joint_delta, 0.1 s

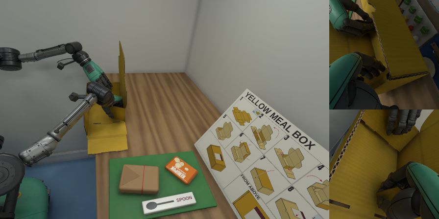R joints 60 13 -44 79 53 -69 -33, 602 26 818, 17 -2 -98, 33 94 4, 0, tips 16 44 121, 21 58 125, 5 54 123, -12 54 122, -23 54 109. L joints 41 45 -23 102 64 -69 -66, 591 236 849, 51 20 -83, -19 98 11, 68, tips 15 -12 125, 21 -96 126, 4 -93 125, -12 -94 121, -27 -91 108. Torso joints 192. Base. Camera 500 -640 1350, 39 72 -58, 91 -39 13

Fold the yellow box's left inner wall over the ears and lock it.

R500491490468503497487500t502524487i499482493m500496498r500500500l496501501 L507490499469528520426495t500497499i500504500m500504500r500502500l500501501 T499 B500500500
